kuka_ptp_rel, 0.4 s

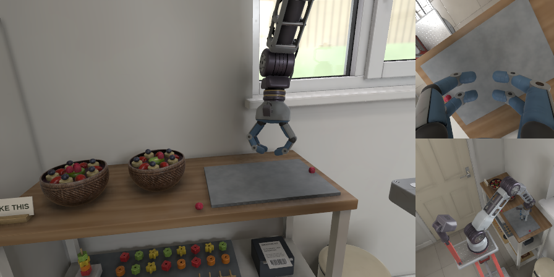R joints 80 47 106 12 37 -60, 332 -496 81, 10 17 -98, 86 -51 0, 25, tips 18 -21 131, 18 20 130, -18 20 130, -18 -20 131. Torso joints 523. Camera 559 118 329, -8 -95 -29, -99 10 -5

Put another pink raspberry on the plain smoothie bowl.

PTP_REL {A1 11.05, A2 2.98, A3 -0.77, A4 4.47, A5 4.15, A6 -6.59}
